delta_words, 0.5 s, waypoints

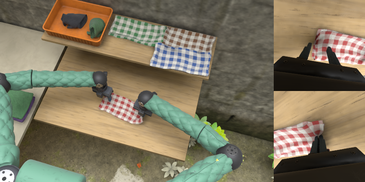R 42 1679 727, -7 100 2, 90 7 -44, 4. L -177 1670 830, 8 100 -3, 90 -9 -42, 51. Base. Camera 1705, 0 89 46, 100 -1 0

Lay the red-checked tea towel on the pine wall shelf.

R right 0 tipaway 0 close 2 L down 14 near 1 tipaway 0 B500500500
